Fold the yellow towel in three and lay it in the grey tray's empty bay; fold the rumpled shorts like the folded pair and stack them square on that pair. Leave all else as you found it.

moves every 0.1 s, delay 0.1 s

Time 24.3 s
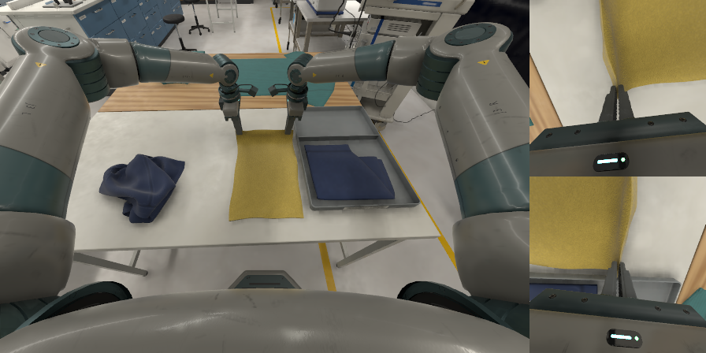C555 R525629399495599515500485599006e592535337 L473629399505599515501515401005e408536336 E500554

R501478473510500500500 L501479474510500500500
R501480470510499500500 L501481470511500500500
R501483469511500500500e517478488 L502483468511500499500e484479489
R502488468511500500500e515480489 L502487468511500500500
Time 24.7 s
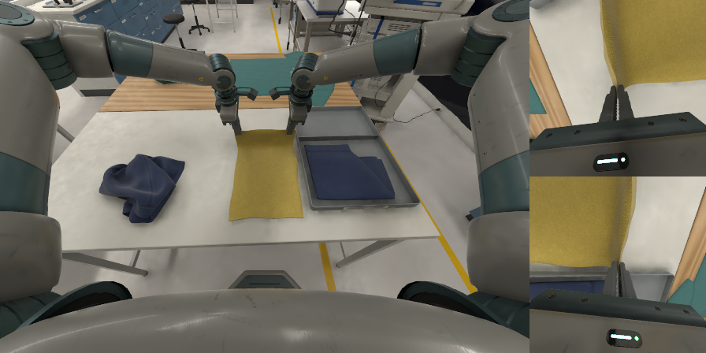C555 R526623391495596526500474597006e597529334 L474623391505596526501526403005e402530333 E500554

R502493468511500500500 L501492468510500500500
R502498468511500500500 L501499468511500500500
R501503467511500500500 L501503467511500500500
R500507468511500500500 L501508467511500500500
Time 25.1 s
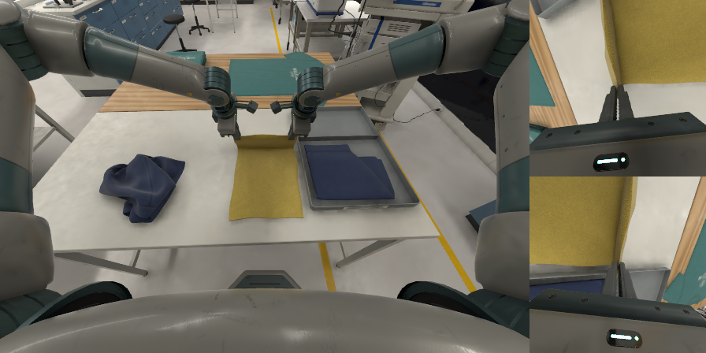C555 R526621381495592539500461592006e602523330 L474621381505592539501539408005e398524329 E500554

R501511468511500500500 L501510468511500500500
R501513471511500500500 L501513471511500500500
R501515473511500500500 L501515473511500500500
R500518476511500500500e496525508 L501518476511500500500e504524507
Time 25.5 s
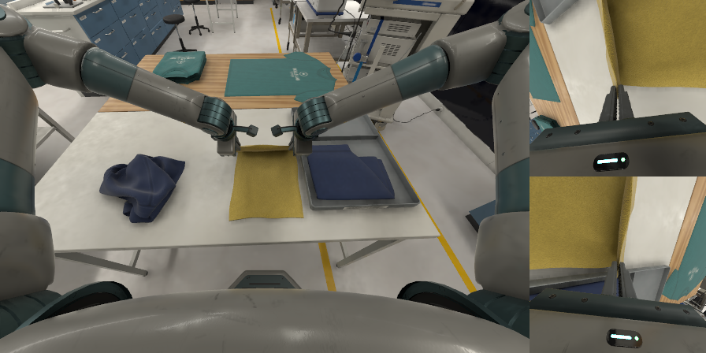C555 R527626369495585552500448585006e605528331 L474626369505585552500552415005e396530330 E500554

R500521478510500500500e494528509 L501521479511500500500e508528509
R500521482509500500500e493529508 L501521482509500500500e508529509
R500520486508500500500e495529507 L501520486508500500500e507529508
R500516490506500500500e495523506 L501515490506500500500e505523505
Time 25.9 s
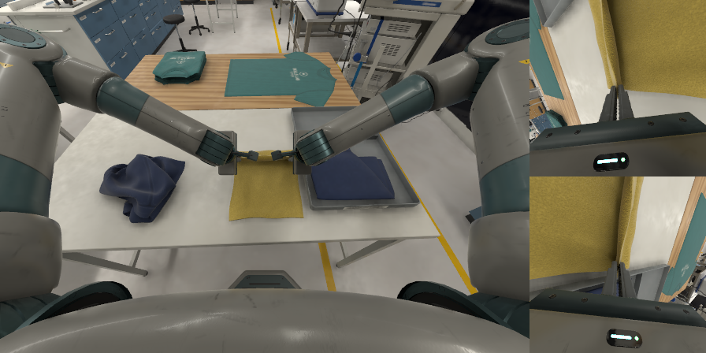C555 R527633363495579561500439579006e603537333 L475633363505579561500561421005e398539333 E500554

R500512493504500500500e497518504 L501511493e503518503
Re498509502 L501506496502500500500e501510502
R500502497501500500500 Le500505501
hold
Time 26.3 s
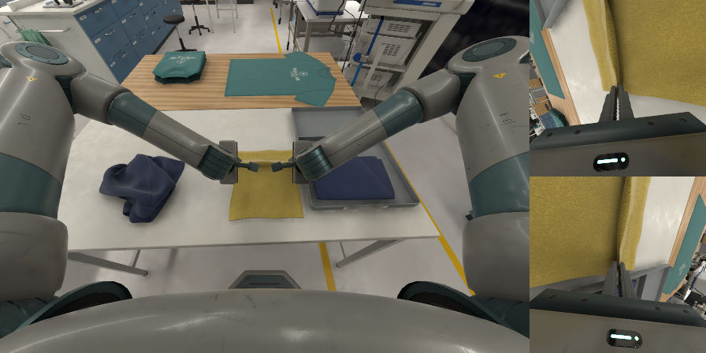C555 R527636362495577564500436577006e602541334 L475636362505577564500564423005e399543334 E500554

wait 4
R500500500
L499500499
hold
hold
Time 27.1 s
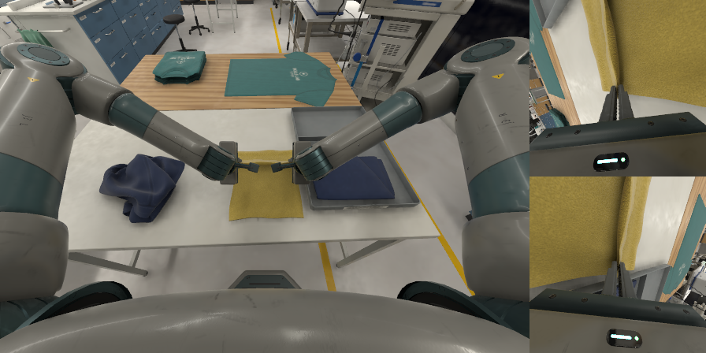C555 R527636362495577564500436577006e602542334 L475636362505577564500564423005e399544334 E500554

hold
R500498498501500500513 L500498498501500500513
R500497497501500500530 L501496497501500499530
R500496496 L501495497
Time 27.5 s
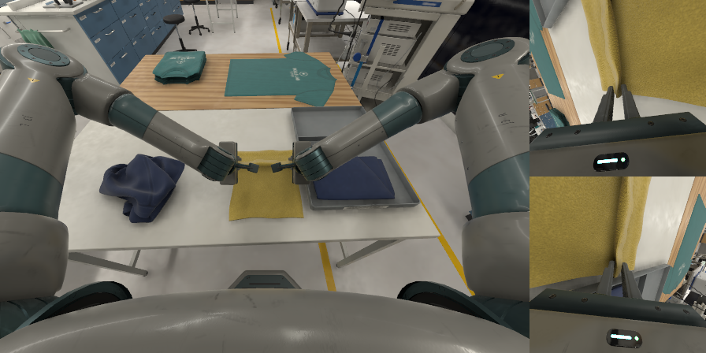C555 R527636362495576564500436576032e602542334 L475636361505577564500564423032e399544334 E500554

R500495496 L500495496
R500496494 L500496494
R500497492 L500498492e502497501
R500499487499500500500 L500499487499500500500
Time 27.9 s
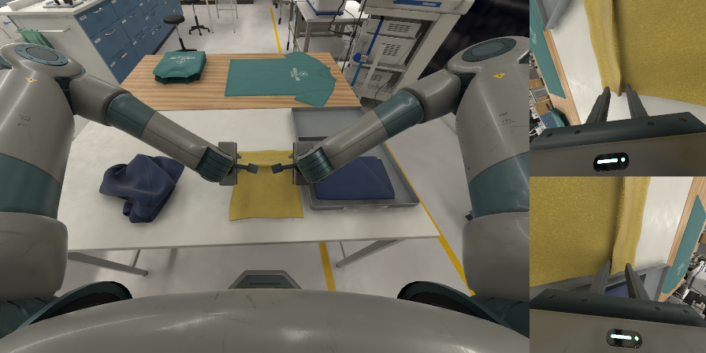C555 R527635360495576565500435576036e602541334 L475635360506576564501565424035e399543333 E500554

R500500483498500500500 L500500483498500501500
R500501478496500500500e498498501 L500500478496500501500
R500501475495500500500 L500500475495500500500
R500499473494500500500 L500499472494500500500
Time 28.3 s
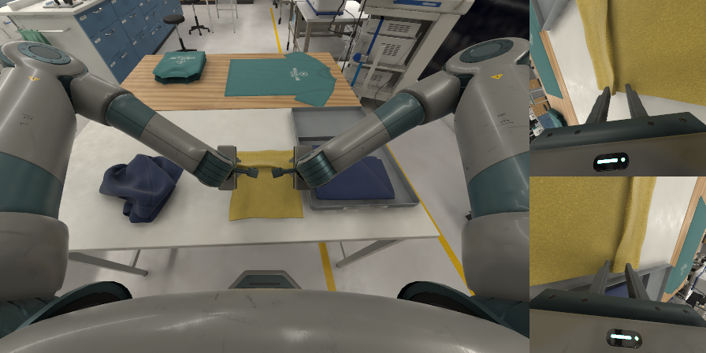C555 R527635355495578562500438578036e601542335 L475635354505578562500562422035e400543334 E500554

R500497472493500500500 L500498472493500500500
R500495476493500500500 L500496476493500500500
R500494481494500500503 L500494481494500500503e499489499
R500492481493500500500 L500491482493500500500
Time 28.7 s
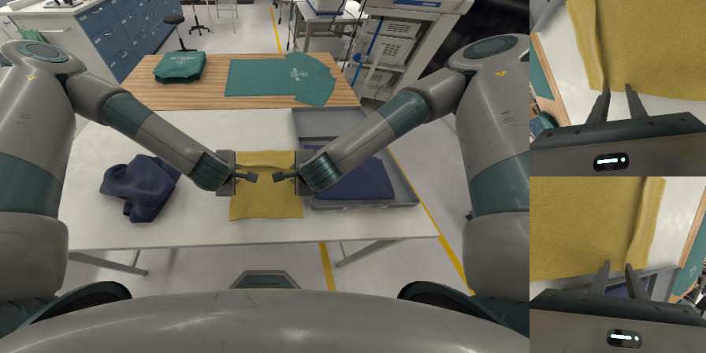C555 R527634346494583555500444583039e601540334 L475634345505583555501555417038e400542334 E500554

R500489478492500500500e502482497 L501489478492500500500
R500488473489500500500 L501488473489500500500
R500489468486500500505 L501489468486500500504
R500493467484500500500 L500492466484500500500e494481495
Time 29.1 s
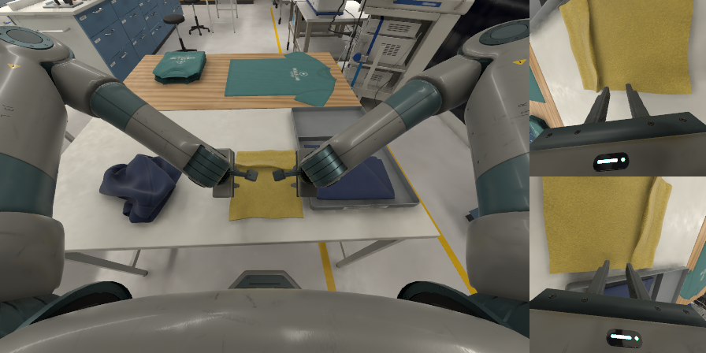C555 R527631337494589545500455589044e602534333 L475631337505589545501545411042e399536333 E500554

R500496468482500500500 L501496466482500500503
R500498469482500500500 L501498467482500500500
R500499471482500500505e506488494 L501499469482500500500
R500499472482500500500 L501499470482501500500
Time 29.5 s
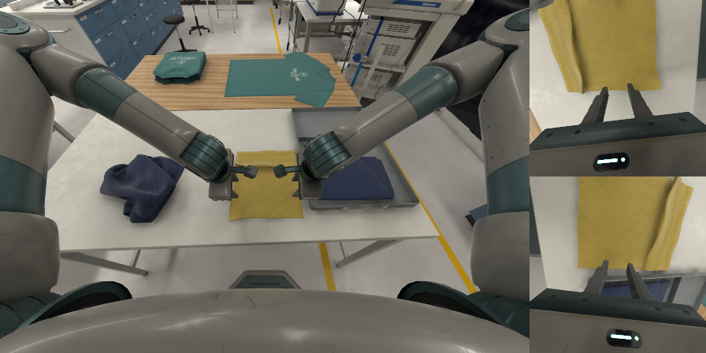C555 R527630327495596526500474597049e604530332 L475630326506596526501526403045e398532331 E500554

R500499474482500500500 L500499471482500500504
R500499478484500500500 L500499475484500500500
R500499483486500500500 L501499480486500500500e496498498
R500499488490500500500 L501500486490500500500e498498499
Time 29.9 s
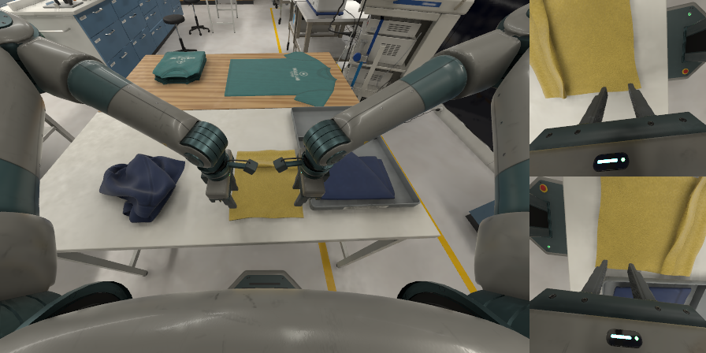C555 R527630320495599509500491600049e606528330 L476630318506599509501509400049e396530330 E500554

R500499492493500500500 L501500490493500500500
R500500494496500500500
hold
L500499498
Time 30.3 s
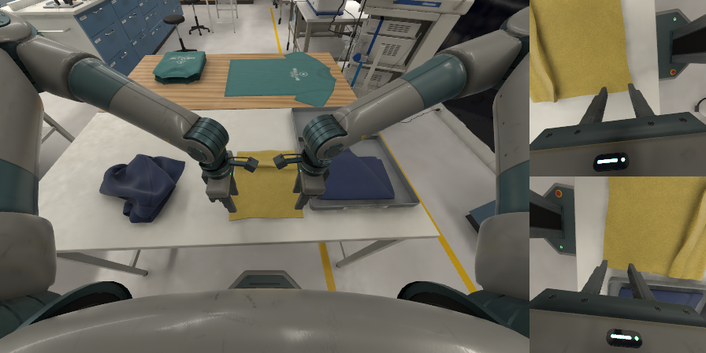C555 R527630317495600501500499600049e607528330 L476630315506600501501501400049e396530330 E500554

hold
hold
R500498504 L500498504
R500498509500500500494 L500498509500500500493
R499497517 L500497518
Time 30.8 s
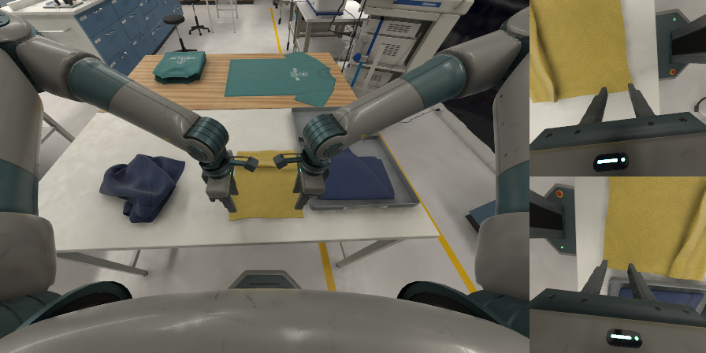C555 R527630318495600501500499600049e607528330 L476630316506600501501501400047e396530330 E500554

R498496524500500500486e502498499 L499496526500500500492
R498495533e500497499 L499495536
R498495541500500500491e500497499 L499495543500500500491
R498495546e500499500 L500495548
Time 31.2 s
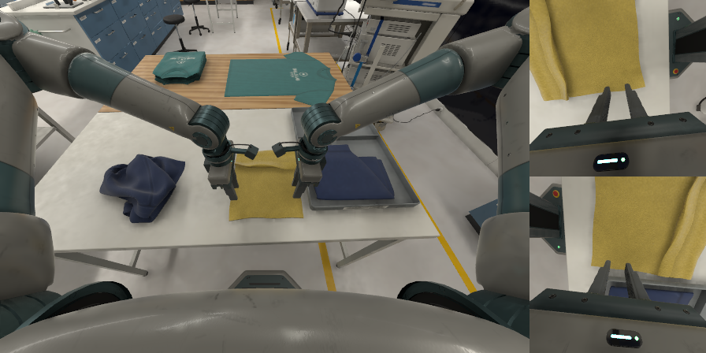C555 R527629329495600500500500600026e608527329 L476629328506600500500500400025e394529329 E500554

R498496548500500500492e497502502 L500496550500500500492
R498496548e494504504 L500497550
R498498547501500500492e493506505 L500498549500500501492
R499498547e491508506 L500498549
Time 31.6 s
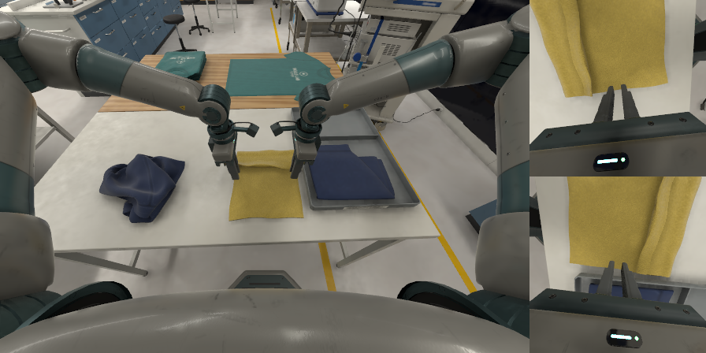C555 R526628346495600499500501600009e606527330 L476628345505600499500499400009e394530329 E500554

R499499548e491507506 L500499549
R500500550 L500500551
R500503552 L500503552
R500508549 L500508549
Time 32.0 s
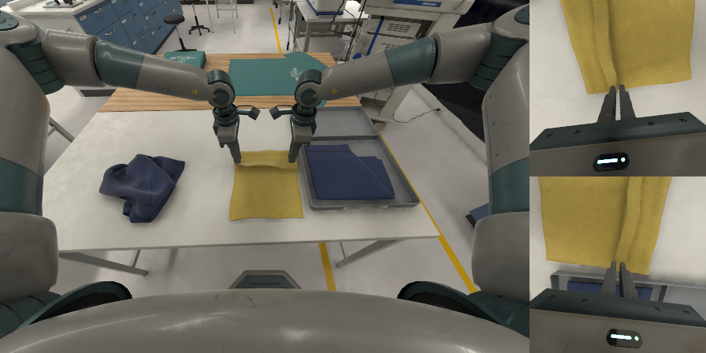C555 R526628363495600500500500600009e603530332 L476628362505600499500499400009e398532332 E500554

R500513543500500500503 L500514543501500500503
R500519530500500500503 L500520530501500500503
R500523517501500500503 L500523517501500500496e512516507
R500523507501500500496 L500522507
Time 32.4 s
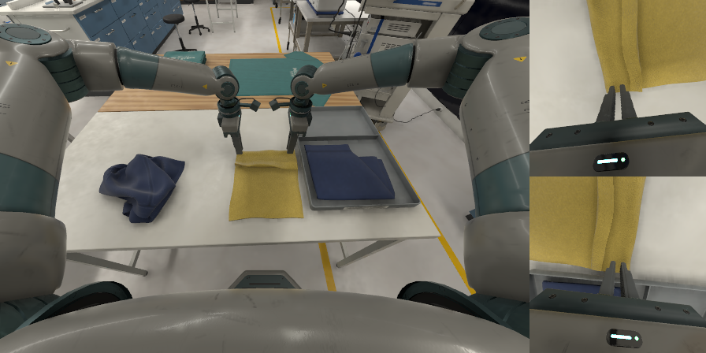C555 R526634374495600499500501600012e598536335 L476634374505600499500499400005e403538334 E500554

R501519502 L500518502
R500511500 L500511500
R500505499
L500501499
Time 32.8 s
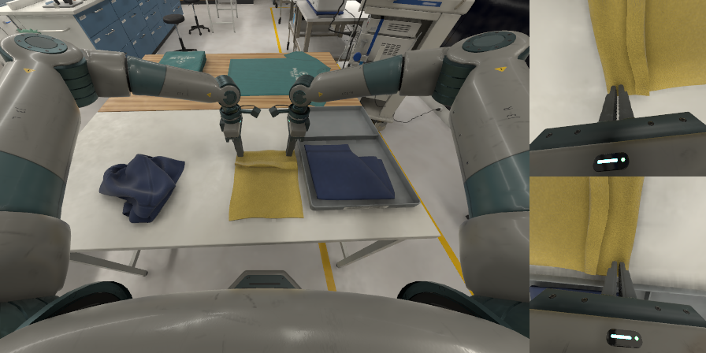C555 R526639375495600499500501600005e598540336 L476639375505600499500499400005e404540335 E500554

hold
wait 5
R500500499 L500500499
hold
R500501499
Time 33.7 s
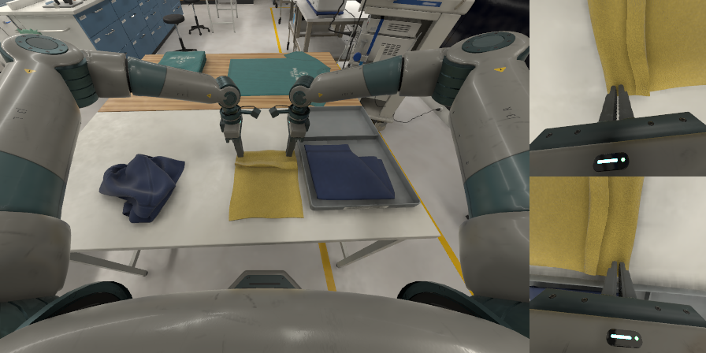C555 R526639375495600500500500600005e598540336 L476639375505600500500500400005e404541335 E500554

R500501499 L500500499
R500501499 L500501499
R500501499
R500501499 L500501499
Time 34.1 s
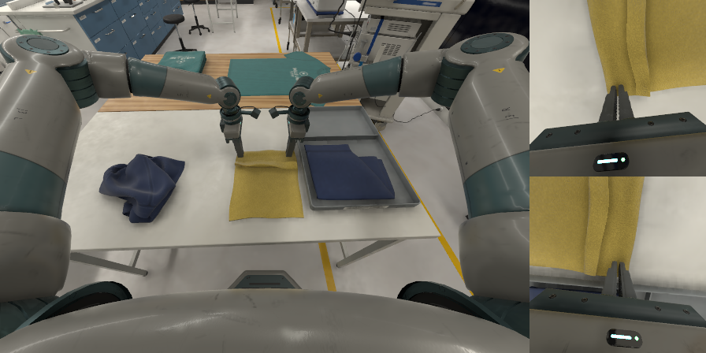C555 R526640375495600500500500600005e598540336 L476640375505600500500500400005e404541335 E500554

R500501499
hold
L500500499
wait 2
R500500498 L500500498
R500500497 L500500497
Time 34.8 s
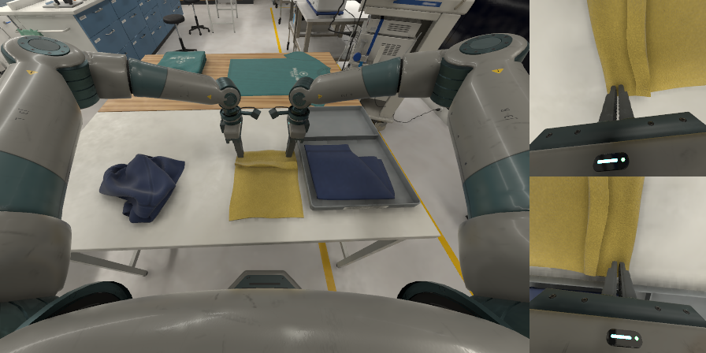C555 R526640375495600500500500600005e597540336 L476640375505600500500500400005e404541335 E500554

R500500495500500500507 L500500495500500500507
R500500494 L500499494
R500500494500500500514 L500500494500500500507
R500500494 L500500494
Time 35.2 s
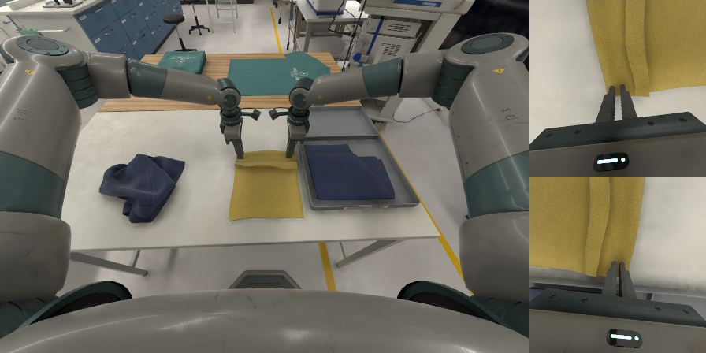C555 R526640374495600500500500600014e598540336 L476640374505600500500500400019e403541335 E500554

R500500494500500500511 L500500495500500500506
R500500495 L500500495
R500500495500500500507 L500500494500500500507
R500500494 L500499494
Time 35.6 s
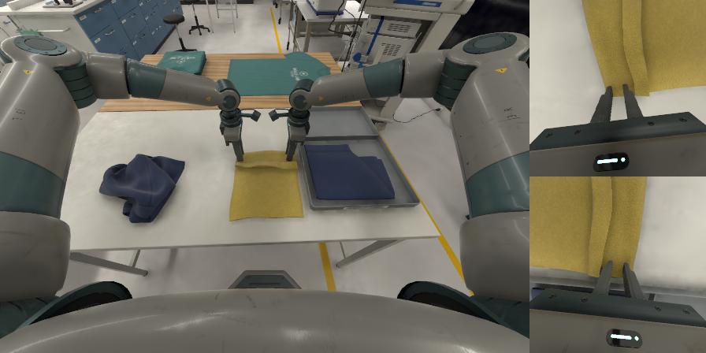C555 R526640373495600500500500600032e599540335 L476640372505600500500500400031e403541335 E500554

R500500494500500500507 L500500494500500500507
R500500494 L500500494
R500500494500500500506 L500500494500500500506
R500500494 L500500494
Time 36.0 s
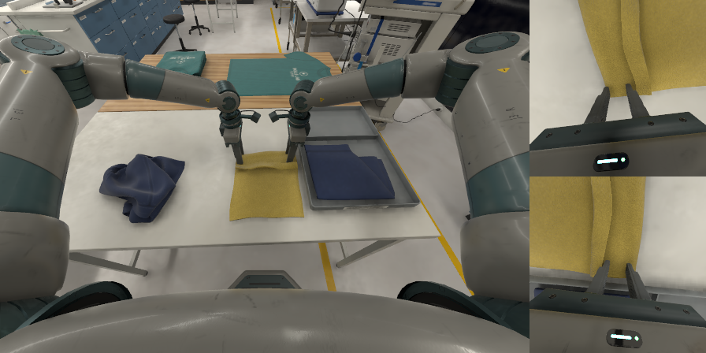C555 R526640371495600500500500600044e599540335 L476640370505600500501500400044e402541334 E500554

R500500494500500500507 L500500494500500500507
R500500494 L500499494
R500500494500500500507 L500499494500500500506
R500500494 L500500495
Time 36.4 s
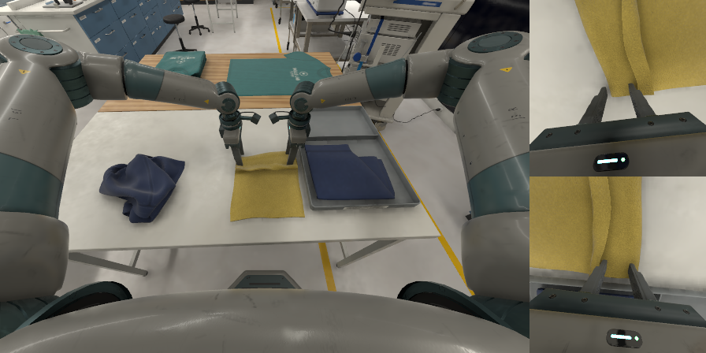C555 R526640369495600500500500600057e600539335 L476640369505600500501500400057e402540334 E500554

R500500495500500500506 L499500495500500500507
R500500494 L499500494
R500500495500500500507 L499500495500501500506
hold
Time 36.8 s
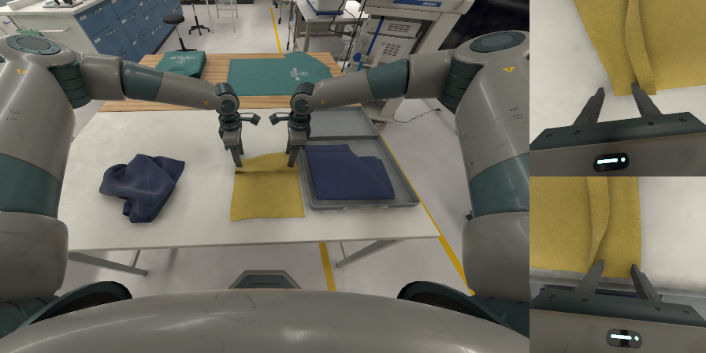C555 R526640368495600500500500600070e600539335 L476640367505600499501499400070e401540334 E500554

hold
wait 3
L500499500
L500500503
L500500507
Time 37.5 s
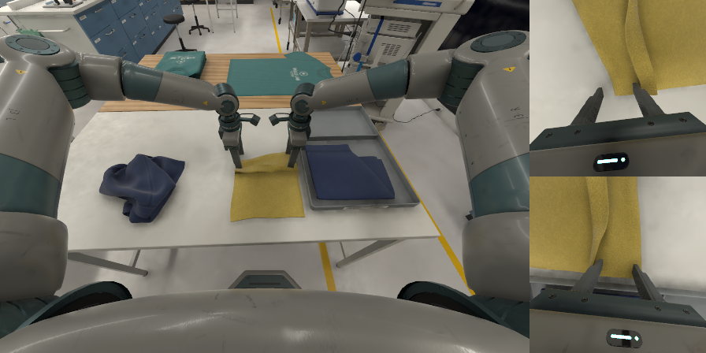C555 R526640368495600500499500600070e600539335 L476640367505600499500499400070e401540334 E500554

L499500510
L499500513
L499500514
L500500515
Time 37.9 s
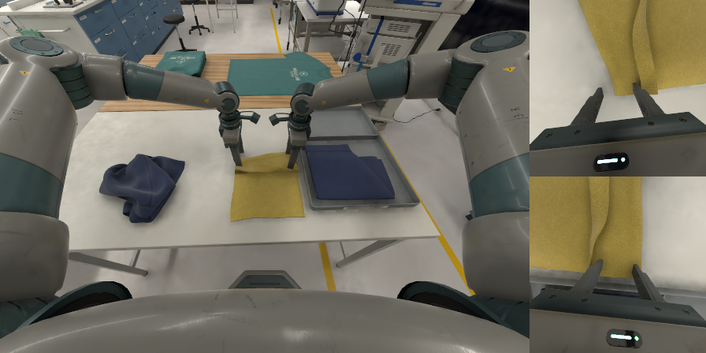C555 R526640368495600500500500600070e600539335 L475640370505600499500499400070e402541334 E500554

L500500515
L500500514
L500500512
L499500510
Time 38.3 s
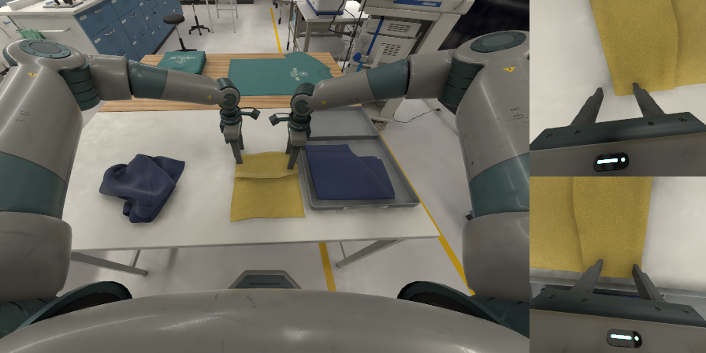C555 R526640368495600500500500600070e600539335 L475640376505600499500499400070e404542335 E500554

L499500508
hold
L500499503
hold
